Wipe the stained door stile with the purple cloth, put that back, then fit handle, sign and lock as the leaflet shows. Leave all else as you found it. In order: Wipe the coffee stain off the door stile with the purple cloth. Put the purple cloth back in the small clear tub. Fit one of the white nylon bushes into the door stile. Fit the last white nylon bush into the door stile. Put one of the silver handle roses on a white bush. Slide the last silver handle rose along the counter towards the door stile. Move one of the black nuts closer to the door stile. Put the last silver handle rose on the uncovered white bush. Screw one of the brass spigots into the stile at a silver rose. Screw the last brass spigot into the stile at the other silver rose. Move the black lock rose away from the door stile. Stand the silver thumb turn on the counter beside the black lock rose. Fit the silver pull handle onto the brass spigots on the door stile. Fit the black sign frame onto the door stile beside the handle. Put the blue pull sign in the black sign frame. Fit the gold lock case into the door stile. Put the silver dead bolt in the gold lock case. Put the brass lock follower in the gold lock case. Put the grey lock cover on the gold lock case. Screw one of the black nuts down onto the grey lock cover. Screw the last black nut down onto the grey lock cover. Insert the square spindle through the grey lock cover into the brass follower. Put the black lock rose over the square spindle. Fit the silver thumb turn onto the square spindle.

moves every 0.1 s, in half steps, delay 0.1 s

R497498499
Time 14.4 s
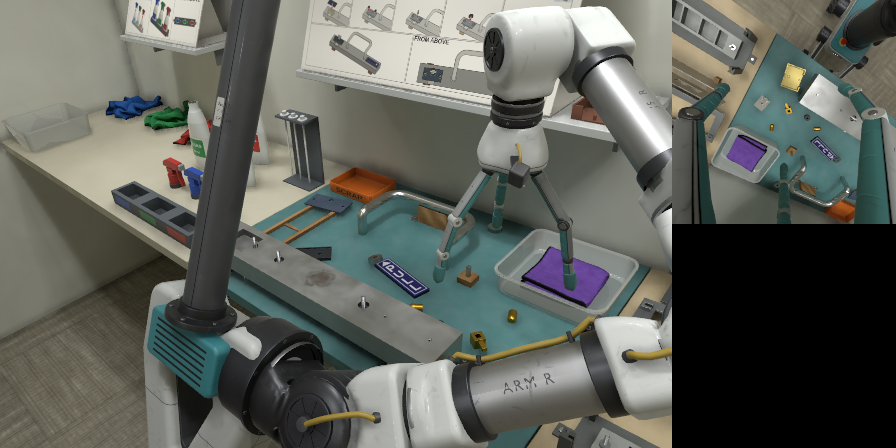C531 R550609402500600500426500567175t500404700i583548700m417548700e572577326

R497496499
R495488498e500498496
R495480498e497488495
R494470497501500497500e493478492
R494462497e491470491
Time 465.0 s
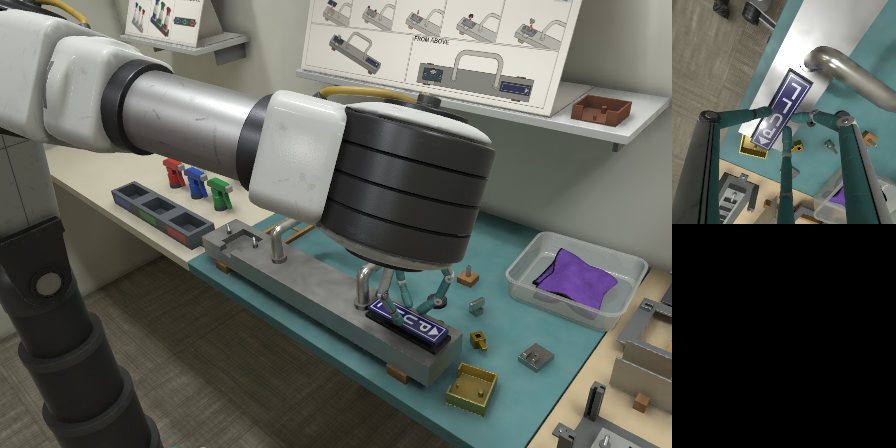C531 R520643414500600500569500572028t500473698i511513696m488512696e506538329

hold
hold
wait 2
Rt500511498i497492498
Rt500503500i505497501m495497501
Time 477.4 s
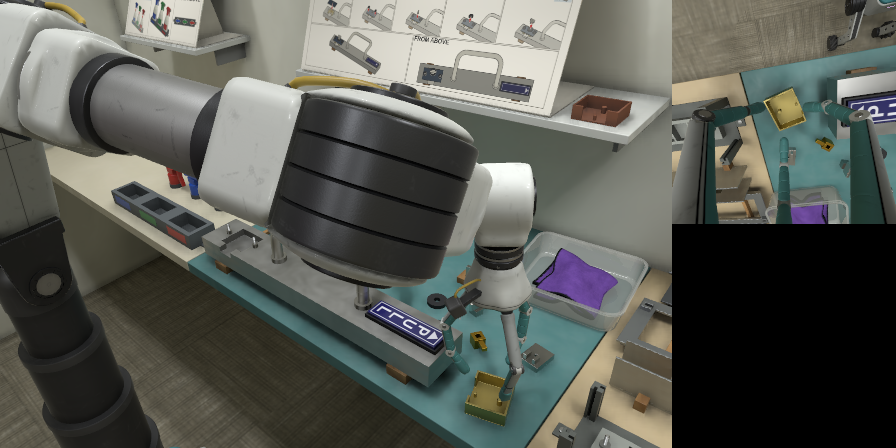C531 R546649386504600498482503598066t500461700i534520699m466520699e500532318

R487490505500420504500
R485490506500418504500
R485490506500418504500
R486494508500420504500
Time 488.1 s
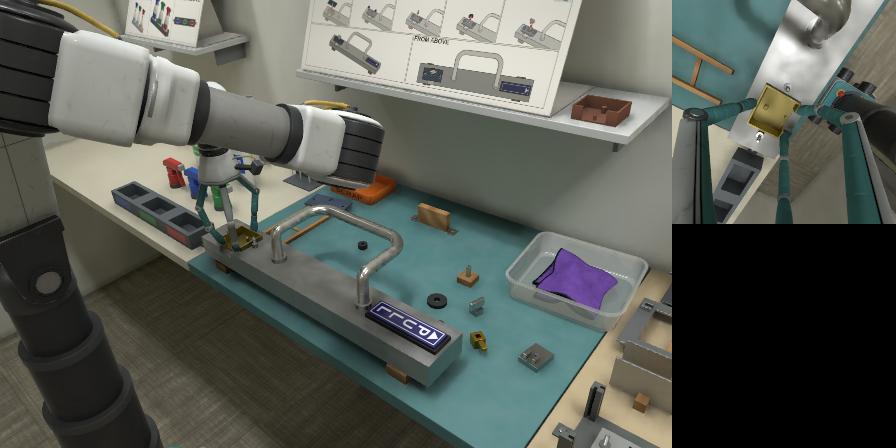C531 R436646485501600500431501428059t500448700i524514700m476514700e496570417

R498498501
R498500501
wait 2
Rt500488499i509505500m491505500
Rt500485499
Rt500485499i510506501m490506501
Rt500498500i511507501m489507501
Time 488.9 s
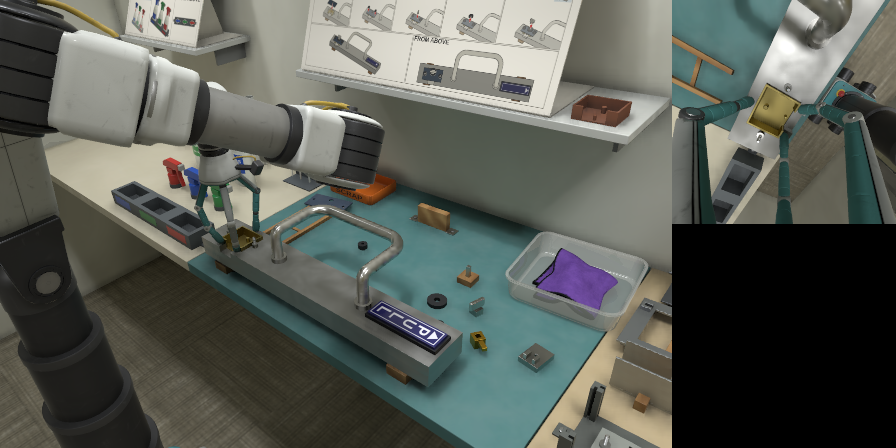C531 R436646485501600500431501428078t500435699i531518700m469518700e496570417

Rt500506501i511507501m488507501
Rt500507501i509506500m490506500
hold
hold
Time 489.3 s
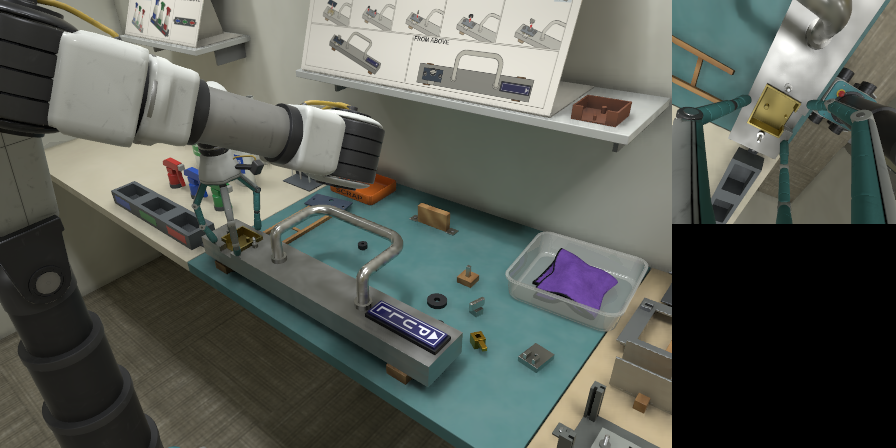C531 R436646485501600500431501428092t500439700i542525701m458525701e496570417

hold
R497490499t500501500
R497482499
R497474499t500501500m501500500
R497474499t500501500m501500500
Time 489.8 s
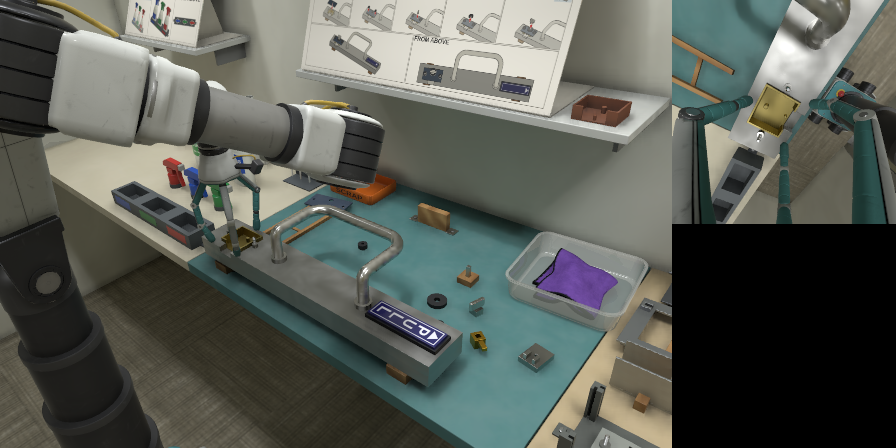C531 R436645485501600500431501428094t500440700i543526701m457526701e497569417

hold
Rt500501500
hold
R497496499
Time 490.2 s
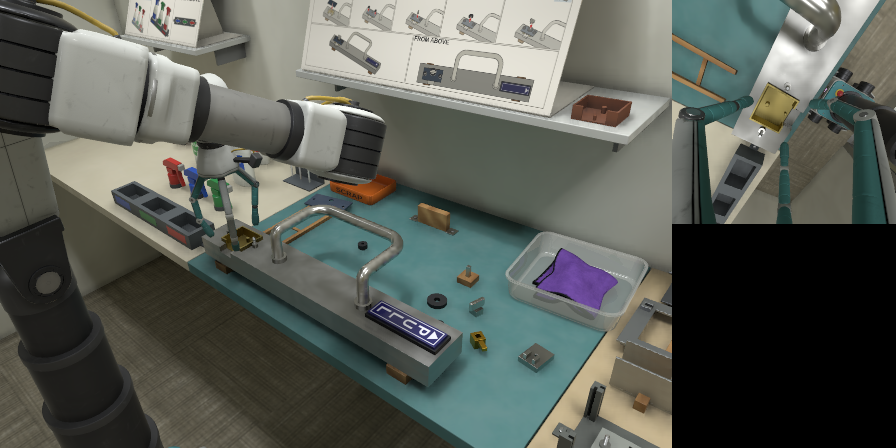C531 R436642485501600500431501428093t500441700i543526701m457526701e497568418

hold
hold
hold
Rt500512500i500499499m500499499
Rt500521500
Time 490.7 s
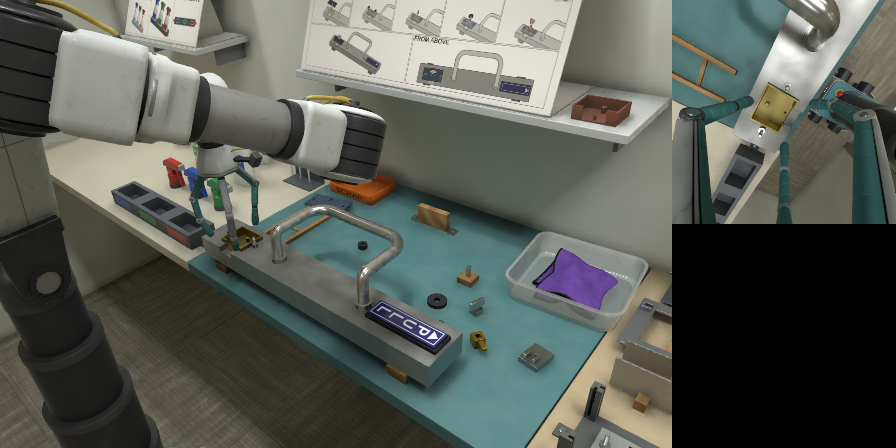C531 R436642485501600500431501428093t500441700i543526701m457526701e497568418

Rt500520500
Rt500517500
Rt500516500
Rt500514500
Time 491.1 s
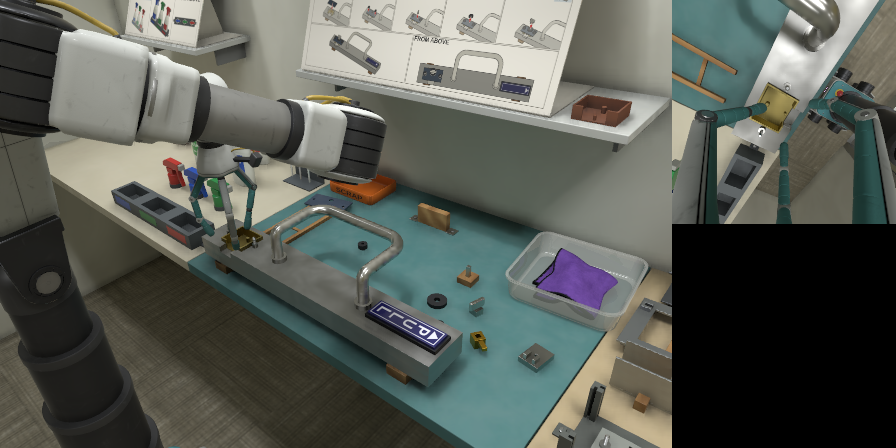C531 R436642485501600500431501428076t500466700i543525700m457525700e497568418

hold
hold
hold
hold
R496498502e510468510
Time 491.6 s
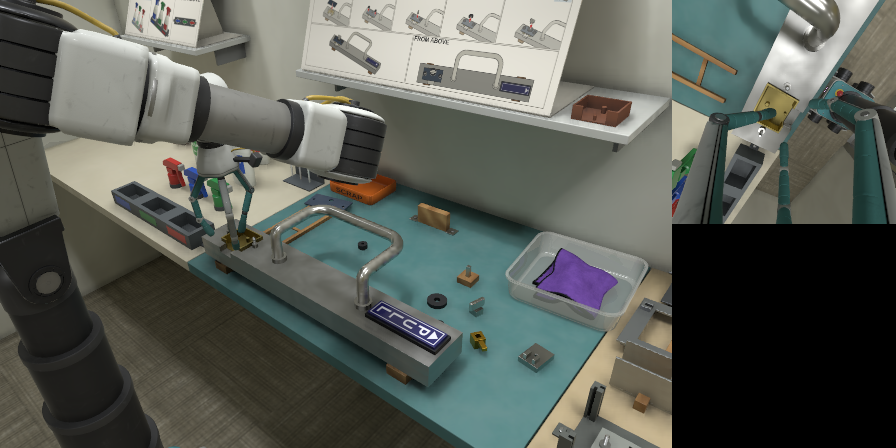C531 R436642485501600500431501428066t500480700i543525700m457525700e497568418

Re519440522
Re523416530
Re520408532
Re517404532
